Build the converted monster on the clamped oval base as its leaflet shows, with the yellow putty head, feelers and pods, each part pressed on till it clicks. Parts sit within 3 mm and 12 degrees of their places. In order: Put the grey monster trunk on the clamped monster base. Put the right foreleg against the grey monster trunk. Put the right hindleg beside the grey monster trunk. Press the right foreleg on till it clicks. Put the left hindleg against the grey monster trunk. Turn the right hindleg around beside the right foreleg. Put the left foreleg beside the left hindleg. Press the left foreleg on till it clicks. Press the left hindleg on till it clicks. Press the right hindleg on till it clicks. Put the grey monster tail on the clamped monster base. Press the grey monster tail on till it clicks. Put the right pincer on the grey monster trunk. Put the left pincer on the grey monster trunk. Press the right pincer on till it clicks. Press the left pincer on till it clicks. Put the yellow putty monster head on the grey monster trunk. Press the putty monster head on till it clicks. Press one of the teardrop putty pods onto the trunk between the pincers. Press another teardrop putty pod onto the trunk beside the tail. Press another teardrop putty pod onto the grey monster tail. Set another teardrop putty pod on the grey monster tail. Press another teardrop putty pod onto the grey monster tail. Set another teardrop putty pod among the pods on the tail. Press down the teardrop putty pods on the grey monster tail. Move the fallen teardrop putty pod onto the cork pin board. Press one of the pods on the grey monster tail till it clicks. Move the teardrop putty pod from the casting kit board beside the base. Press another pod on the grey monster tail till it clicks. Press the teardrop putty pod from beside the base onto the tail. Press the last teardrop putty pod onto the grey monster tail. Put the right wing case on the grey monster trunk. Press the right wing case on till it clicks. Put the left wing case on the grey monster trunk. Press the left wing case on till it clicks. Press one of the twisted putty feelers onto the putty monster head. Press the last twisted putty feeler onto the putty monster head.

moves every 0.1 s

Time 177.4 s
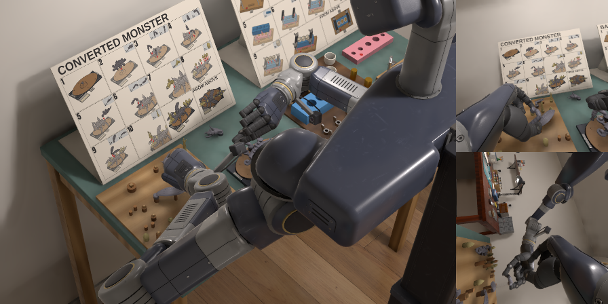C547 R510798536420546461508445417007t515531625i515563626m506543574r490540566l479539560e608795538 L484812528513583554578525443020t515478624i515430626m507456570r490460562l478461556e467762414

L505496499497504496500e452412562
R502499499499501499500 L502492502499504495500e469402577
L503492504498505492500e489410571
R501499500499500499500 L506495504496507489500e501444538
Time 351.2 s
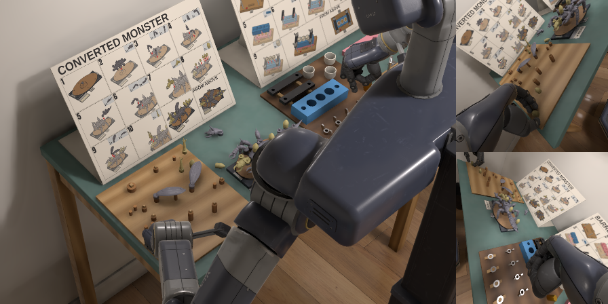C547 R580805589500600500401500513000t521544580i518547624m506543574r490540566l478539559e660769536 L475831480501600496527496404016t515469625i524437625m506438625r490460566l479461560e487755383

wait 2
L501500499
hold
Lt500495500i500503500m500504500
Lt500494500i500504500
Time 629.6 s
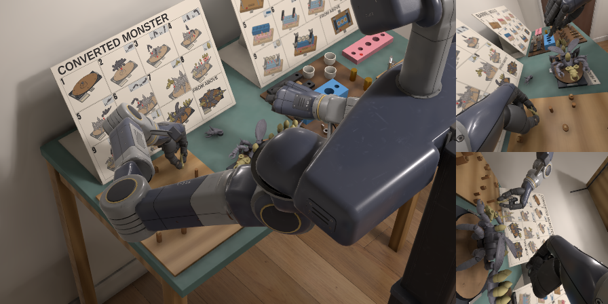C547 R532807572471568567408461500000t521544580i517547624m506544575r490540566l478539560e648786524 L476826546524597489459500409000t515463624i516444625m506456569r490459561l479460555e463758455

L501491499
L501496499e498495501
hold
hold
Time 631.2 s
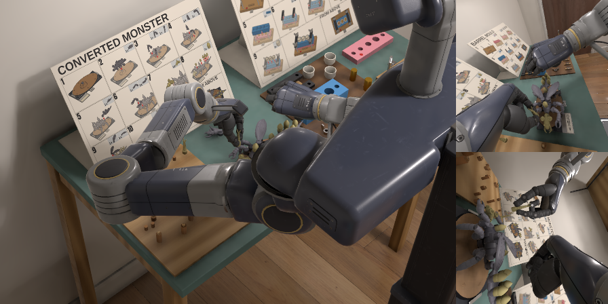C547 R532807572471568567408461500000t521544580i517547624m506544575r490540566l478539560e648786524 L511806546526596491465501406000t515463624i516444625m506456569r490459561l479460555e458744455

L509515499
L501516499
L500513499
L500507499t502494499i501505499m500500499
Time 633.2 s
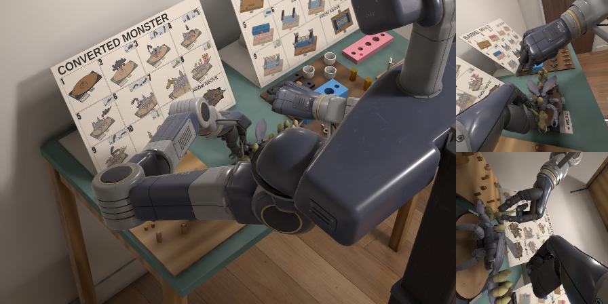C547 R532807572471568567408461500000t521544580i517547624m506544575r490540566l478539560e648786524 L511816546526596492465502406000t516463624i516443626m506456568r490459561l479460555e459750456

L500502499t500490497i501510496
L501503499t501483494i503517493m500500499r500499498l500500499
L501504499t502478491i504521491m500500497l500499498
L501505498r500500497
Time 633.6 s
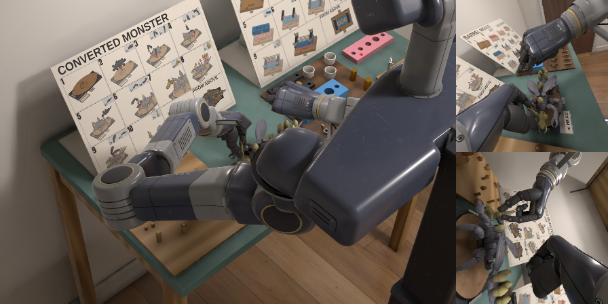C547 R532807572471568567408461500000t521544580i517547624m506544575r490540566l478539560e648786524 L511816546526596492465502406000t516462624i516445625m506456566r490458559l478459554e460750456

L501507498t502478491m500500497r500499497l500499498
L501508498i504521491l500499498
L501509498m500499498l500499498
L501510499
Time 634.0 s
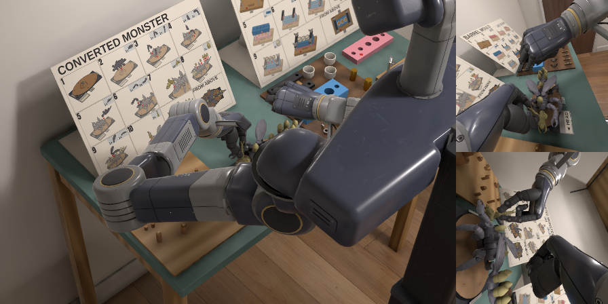C547 R532807572471568567408461500000t521544580i517547624m506544575r490540566l478539560e648786524 L511816546527596493466503406000t516462624i516445625m506455564r490458557l478458552e460751455

Lr499499499
L501510498
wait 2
L501507498t501480493i503519492m500500499
L501504498t501483494i503516493
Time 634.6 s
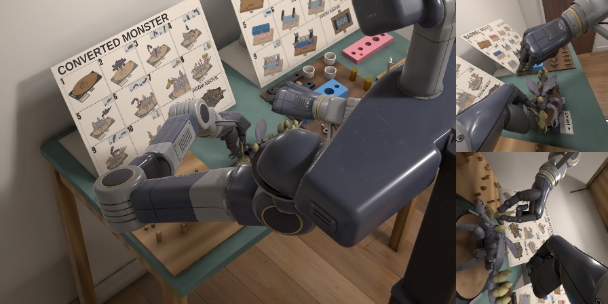C547 R532807572471568567408461500000t521544580i517547624m506544575r490540566l478539560e648786524 L511816546527596493466503406000t516462624i517445625m506455563r490457556l478458551e460751456

L501502498t500485495i502514495
L501500498t500487495i501513495
L501499498t500488496i500512496
L501498499i501511496
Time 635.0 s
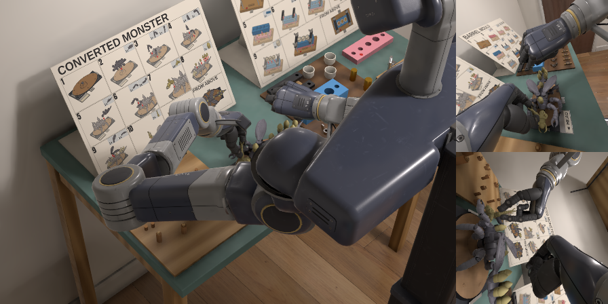C547 R532807572471568567408461500000t521544580i517547624m506544575r490540566l478539560e648786524 L511816546526596492465502406000t516463624i517444626m507455563r490457556l478458551e460750455

Lt501489497
L501499499t501490497i501511496
Li501510496
hold
Lt501492498i501507498
Lt500497499i500503499
Lt500501500i500499500
Lt500502500i500498500
Lt500503500i500497500
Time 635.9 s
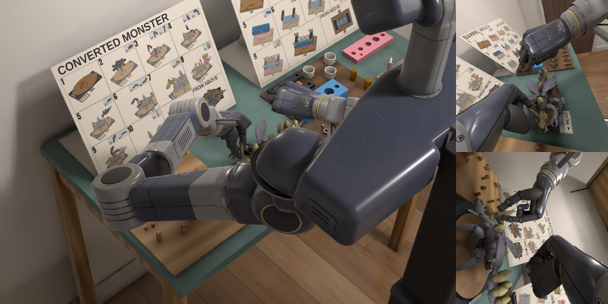C547 R532807572471568567408461500000t521544580i517547624m506544575r490540566l478539560e648786524 L511816546526596492465502406002t515465625i516442626m507455563r490457556l478458551e460750455

Lt500504500i499496500
Lt500504500i499496500m500501505r500502503l501502503
Lm500501504r500501503l500501503
Lm500501508r500502507l501502505
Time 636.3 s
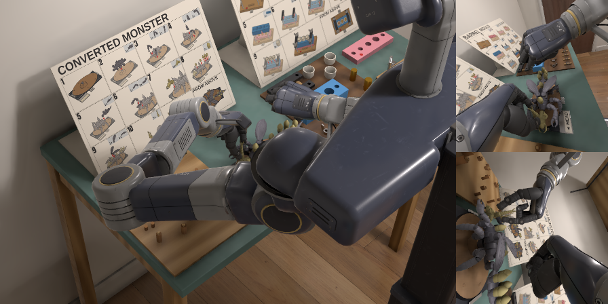C547 R532807572471568567408461500000t521544580i517547624m506544575r490540566l478539560e648786524 L511816546526596492465502406007t515469625i515438626m507456566r490458559l478459554e460750455

Lm500500505r500500504l500501503
Lr500500504
Lm500500502r500500502l500500502
Lm500500502r500500502
L500497499m500500502r500500502
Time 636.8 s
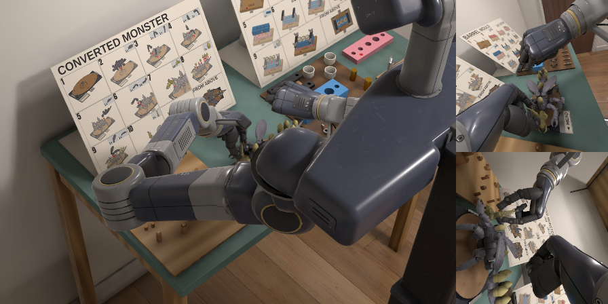C547 R532807572471568567408461500000t521544580i517547624m506544575r490540566l478539560e648786524 L511816546526596492465502406007t515469625i515437626m507456572r490459564l478460558e460750455

L499494499m499500502l501500501
L497489500r500501501l501500501
L496485500m500500501e497491500
L496482500l500500501e496488500
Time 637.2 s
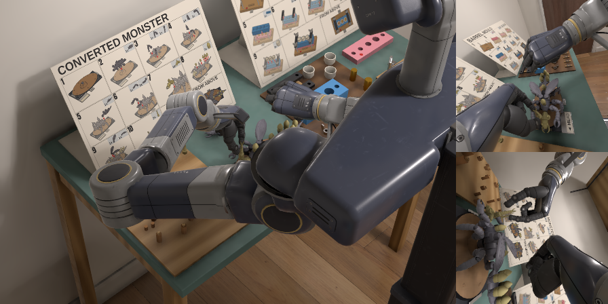C547 R532807572471568567408461500000t521544580i517547624m506544575r490540566l478539560e648786524 L509810546526596492465502406007t515469625i515437626m506457574r490460566l479460559e459748455

L494480501
L489482504500499500500
L481486508500498500500
L467492514500497500500
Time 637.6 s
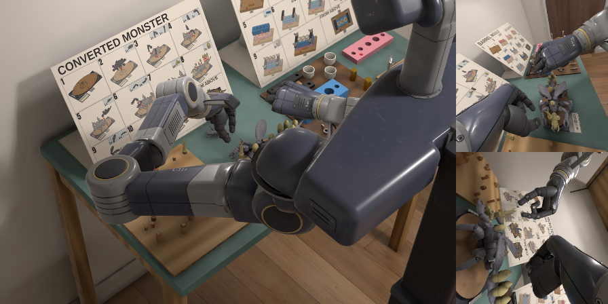C547 R532807572471568567408461500000t521544580i517547624m506544575r490540566l478539560e648786524 L503804549526596493467502405007t515469625i515437626m507457574r490460566l478460559e458744455

L456497519500496501500e502500508
L450499522499495501500e504500513
L449502522499495501500e506502517
L457517518500496501500e509510518
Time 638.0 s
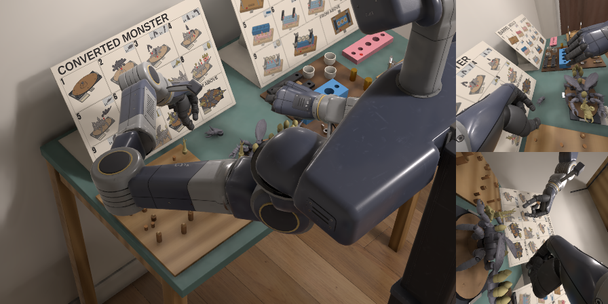C547 R532807572471568567408461500000t521544580i517547624m506544575r490540566l478539560e648786524 L481805559526596493474500403007t515469625i515437626m507457574r490460566l478460559e459745460

L469531513501497501500e511517517
L485537506e511519513
L496536501
L502527499
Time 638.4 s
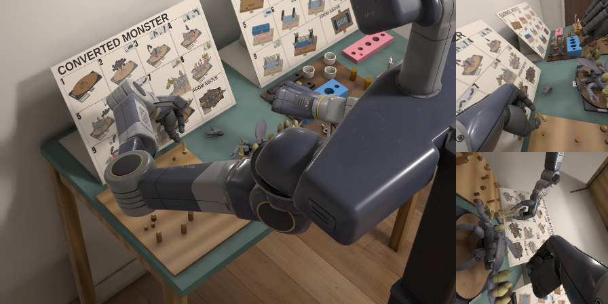C547 R532807572471568567408461500000t521544580i517547624m506544575r490540566l478539560e648786524 L475820561526596494476501403007t515469625i515437626m507456574r490460566l478460559e464753465

L503518498
L503508499
L502502499
hold
hold
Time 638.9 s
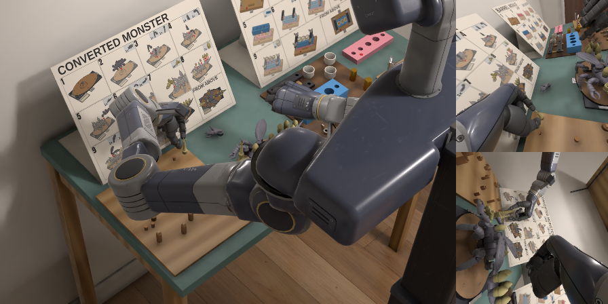C547 R532807572471568567408461500000t521544580i517547624m506544575r490540566l478539560e648786524 L475824561526597494476501403007t515469625i515437626m507456574r490460566l478460559e465755466

L502504499
L504510499499500500500
L505512499
L504510498
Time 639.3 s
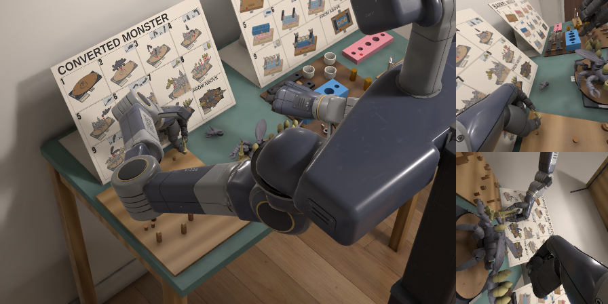C547 R532807572471568567408461500000t521544580i517547624m506544575r490540566l478539560e648786524 L477827561526596493476500403007t515469625i515437626m507456574r490460566l478460559e467757466

L503508498
L502506499
hold
hold
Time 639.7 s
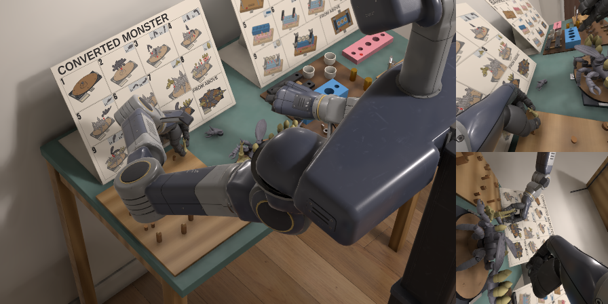C547 R532807572471568567408461500000t521544580i517547624m506544575r490540566l478539560e648786524 L477830561526596493476500403007t515469625i515437626m507456574r490460566l478460559e468759467

hold
Lt500494500i501507500
hold
Lt500494500i501507500
Lt500494499i501507499
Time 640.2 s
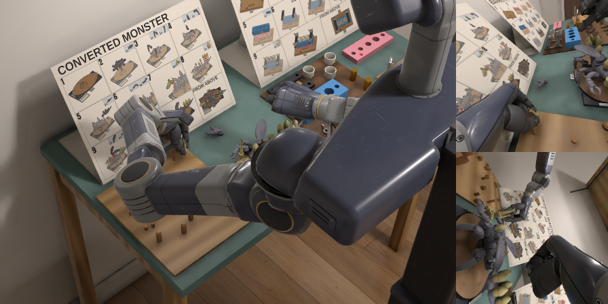C547 R532807572471568567408461500000t521544580i517547624m506544575r490540566l478539560e648786524 L477830561526596493476500403000t515464625i516443626m507456574r490460566l478460559e468759467

Lt500496498i501505498
Lt500495498i501506498m500500498r500500498l501500498
Lm500500497r500500497
Lm500500497l500500497
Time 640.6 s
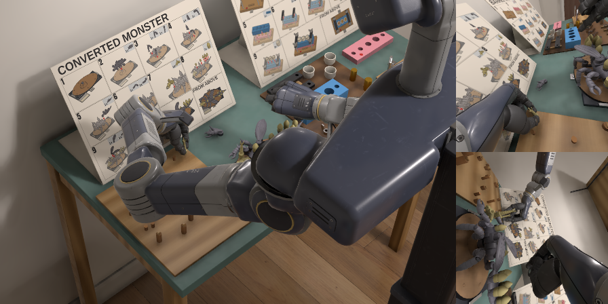C547 R532807572471568567408461500000t521544580i517547624m506544575r490540566l478539560e648786524 L477830561526596493476500403000t515464624i516444626m507456572r490460564l479460558e468759467

Lm500500497r500500497
hold
hold
Lm500500499r500499499l501499499
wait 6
L500498499
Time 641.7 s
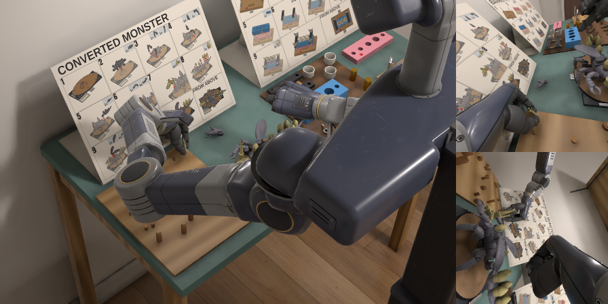C547 R532807572471568567408461500000t521544580i517547624m506544575r490540566l478539560e648786524 L477830561526596493476500403000t515464624i516444626m507456569r490459561l479459555e468759467

L500495499
L501492498
L501490498t502495499m500500499
L500489499
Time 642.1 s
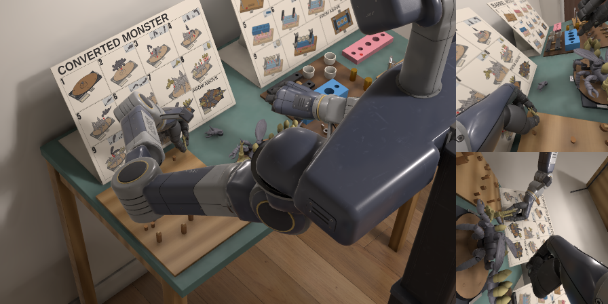C547 R532807572471568567408461500000t521544580i517547624m506544575r490540566l478539560e648786524 L477827561526596493476500403000t515464625i516444626m507456568r490459561l479459555e466758466

L500488499e496492500
L501491499e497494500
Le499497501
hold
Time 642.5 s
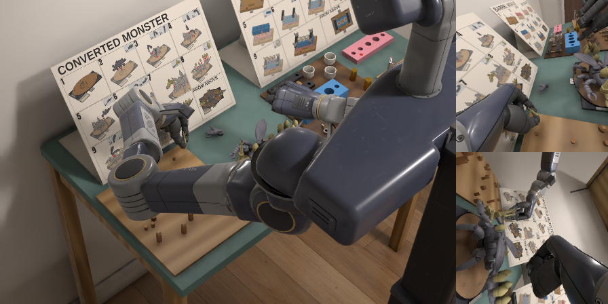C547 R532807572471568567408461500000t521544580i517547624m506544575r490540566l478539560e648786524 L477824561526596493476500403000t516464625i516444626m507456568r490459561l479459555e465755465

hold
L501491499
L501481499
L500469499
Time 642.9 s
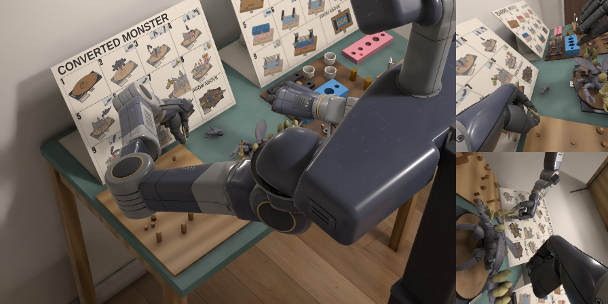C547 R532807572471568567408461500000t521544580i517547624m506544575r490540566l478539560e648786524 L477819561526596493476500403000t516464625i516444626m507456568r490459561l479459555e464753465

L501459499500501500500e490478496
L508451496501506501500e489473497
L515450492501512501500t500496498
L525467488502520501500
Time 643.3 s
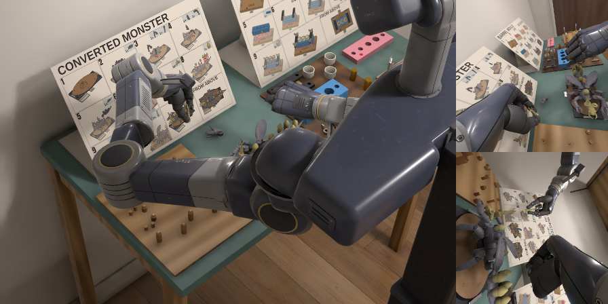C547 R532807572471568567408461500000t521544580i517547624m506544575r490540566l478539560e648786524 L481799559523597492464501407000t516464624i516444626m507456568r490459561l479459555e460743463

L533487485502527501500
L536497484502531501500e506503514
L536499484501531500500e507501516
L536500483501531500500e508501518
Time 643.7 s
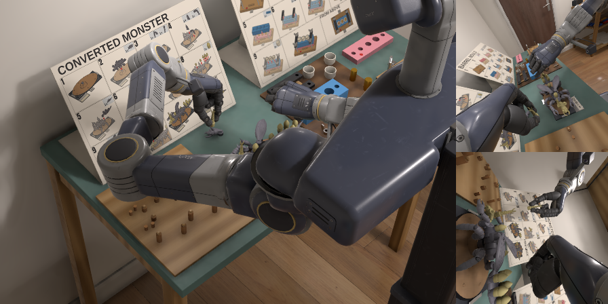C547 R532808572471568567408461500000t521544580i517547624m506544575r490540566l478539560e648786524 L497797552517598485426502432000t516464624i516445626m507456568r490459561l479459555e461744467

L536500483500531499500e510501519
L536500483499530499500
L534500484499528499500
L528502486499524499500
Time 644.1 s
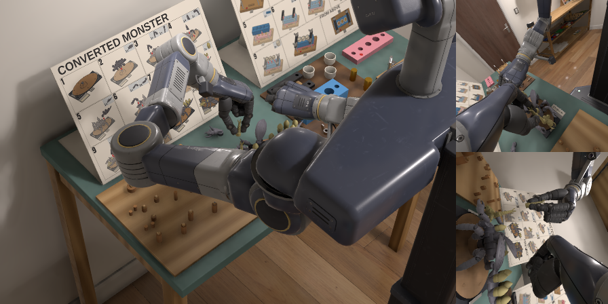C547 R532807572471568567408461500000t521544580i517547624m506544575r490540566l478539560e648786524 L511798545510597479405503470000t516464624i516445626m507456568r490459561l479459555e466744475

L522505489499518498500
L512511494499510499500e508503510
L503515497e505504505
L500516499e504507501
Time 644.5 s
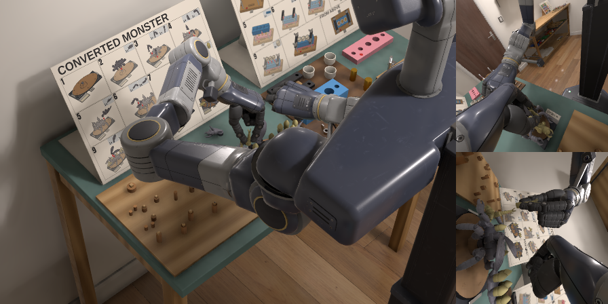C547 R532807572471568567408461500000t521544580i517547624m506544575r490540566l478539560e648786524 L515803543508597477402504483000t516464624i516445626m507456568r490459561l479459555e469746480

L500516499e504508502
L500516499e503506501
L500515499501500500500
L500514499
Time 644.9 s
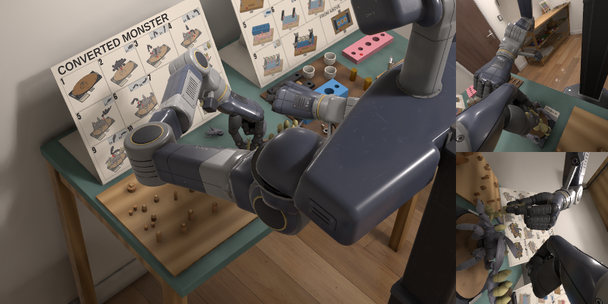C547 R532807572471568567408461500000t521544580i517547624m506544575r490540566l478539560e648786524 L515810543508597477402504483000t516464624i516445626m507456568r490459561l479459555e471749480

L501512499
L501506499
hold
L500500499
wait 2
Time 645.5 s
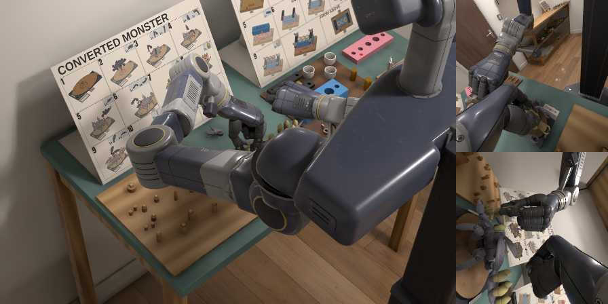C547 R532807572471568567408461500000t521544580i517547624m506544575r490540566l478539560e648786524 L515813543508597478402504483000t516464624i516445626m507456568r490459561l479459555e471751480

L500500498499500500500
L500501498
L500501498499500500500
L499501498499500500500
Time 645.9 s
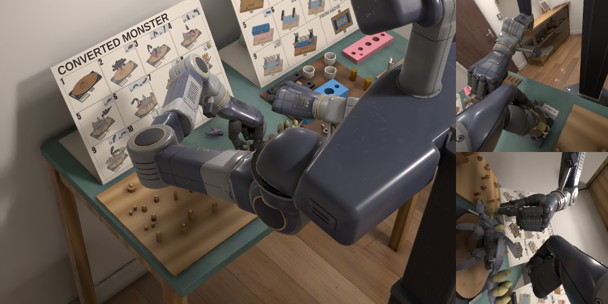C547 R532807572471568567408461500000t521544580i517547624m506544575r490540566l478539560e648786524 L515813543508597476402504483000t516464624i516445626m507456568r490459561l479459555e472751480

hold
L500500499
L500501499
L500503499
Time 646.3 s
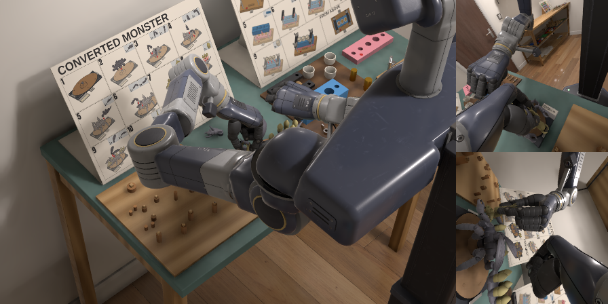C547 R532807572471568567408461500000t521544580i517547624m506544575r490540566l478539560e648786524 L515814543508597476402504483000t516464624i516445626m507456568r490459561l479459555e472751480

L500503499
L500503499
L501504499
L501504499
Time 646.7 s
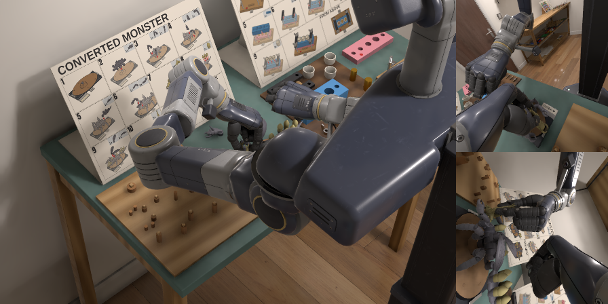C547 R532807572471568567408461500000t521544580i517547624m506544575r490540566l478539560e648786524 L515815543508597476402504483000t516465624i516445626m507456568r490459561l479459555e472752481

hold
hold
hold
hold
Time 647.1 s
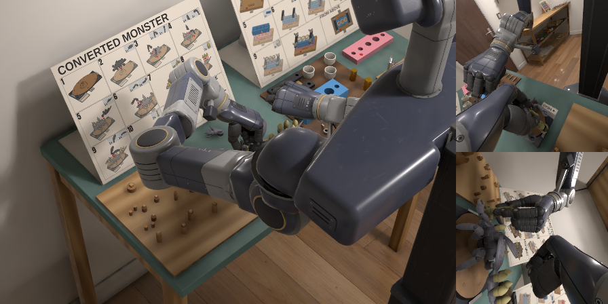C547 R532807572471568567408461500000t521544580i517547624m506544575r490540566l478539560e648786524 L515816543508597476402504483000t516465624i516445626m507456568r490459561l479459555e473752481

hold
L499500498
hold
hold
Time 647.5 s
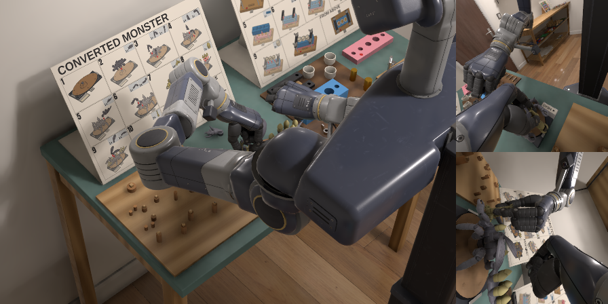C547 R532807572471568567408461500000t521544580i517547624m506544575r490540566l478539560e648786524 L515816543508597476402504483000t516465624i516445626m507456568r490459561l479459555e473752481

L500502498t500493499i501507498m500500501
L500503498t500487497i502513495m499500500
L499504498t501480493i503520491m500500499r500499498l500500498
L500505498t502479492i504522490m500500497r500499497
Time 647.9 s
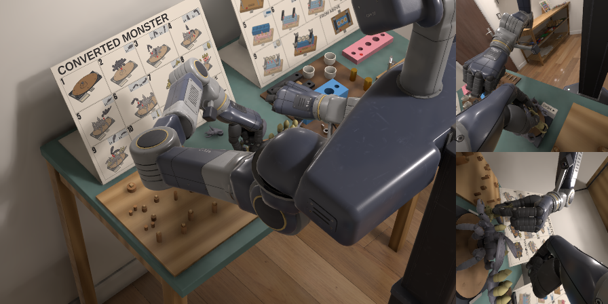C547 R532807572471568567408461500000t521544580i517547624m506544575r490540566l478539560e648786524 L515816543508597476402504483000t515463624i521446626m506455567r490459560l479459554e473753481

L500507498l500500498
L500508498m500500497r500499497l500499498
L499510498t505480493i502519491
L499511499t506479492m500500497l500499498
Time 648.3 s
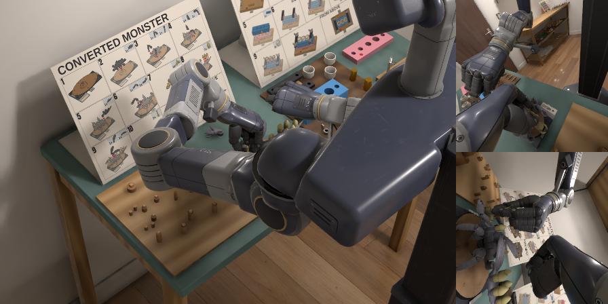C547 R532807572471568567408461500000t521544580i517547624m506544575r490540566l478539560e648786524 L516817542508597476402504483000t514464624i516447625m506454565r490458557l478458552e473753481

Lt504478492
L498510499
hold
hold
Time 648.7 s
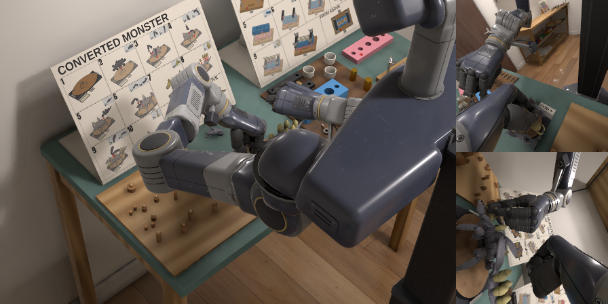C547 R532807572471568567408461500000t521544580i517547624m506544575r490540566l478539560e648786524 L516819541508596475401504484000t522454622i517450624m506455563r490457556l478458551e474754480

hold
Li503517492
Lt495490496i503515494
L498501501t494494498i502511496r499499499
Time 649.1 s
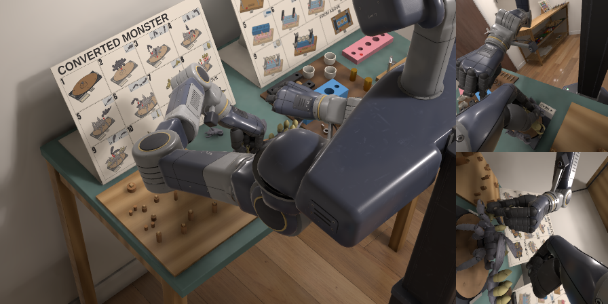C547 R532807572471568567408461500000t521544580i517547624m506544575r490540566l478539560e648786524 L516819541508597475401504484000t523454622i517450624m506454563r490457556l478458551e474754480

L499500500t493498499i501508497
L499499499t493500500i501506498
L500498498t493500500i501505498
L500496497t493501501i501504499m500501501r500501501l501500501
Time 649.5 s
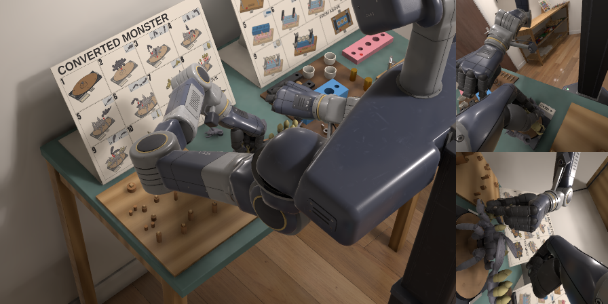C547 R532807572471568567408461500000t521544580i517547624m506544575r490540566l478539560e648786524 L516819541508597476402504483000t522456623i517448625m506455563r489457556l478458551e473754479

L500494497t493501501i501504499m500501502r500501502l501501502
L501492498t493502501i500504499m500501503r500501503l501501503
L501491498t494501500i501504499m500501503r500501503e497493500
L501490497t494500500l500501502
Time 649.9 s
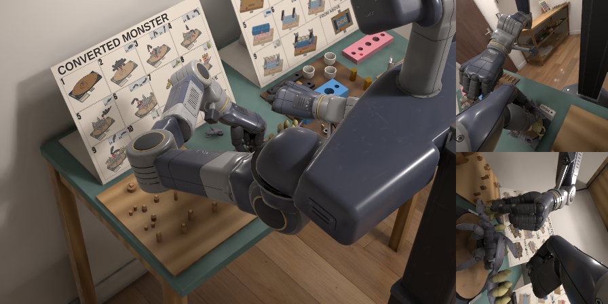C547 R532807572471568567408461500000t521544580i517547624m506544575r490540566l478539560e648786524 L516815541508597476402504483000t519459624i517447626m506456567r490458559l479459554e471753479

L501491497m500500502r500501502
Lm500500502l500501501
Ll501500501
Li500504499r500500501l501500501
L501497499m500500501
